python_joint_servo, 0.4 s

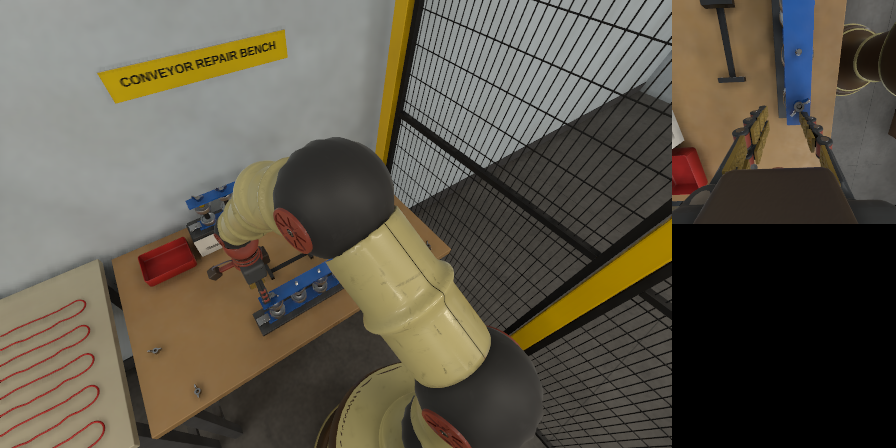R joints -29 10 36 97 0 38 104, 482 253 148, -1 -1 -100, -96 -27 1, 50. Torso joints 272. Base. Camera 53 175 937, 59 -19 -79, -30 -95 1
arm.servo_j([-0.509, 0.169, 0.625, 1.688, 0.001, 0.663, 1.811])
arm.gripper.move(0.050)
torso.move(0.272)
base.move(0.000, 0.000, 0.000)

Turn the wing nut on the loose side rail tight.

arm.servo_j([-0.423, 0.129, 0.641, 1.737, 0.004, 0.634, 1.723])
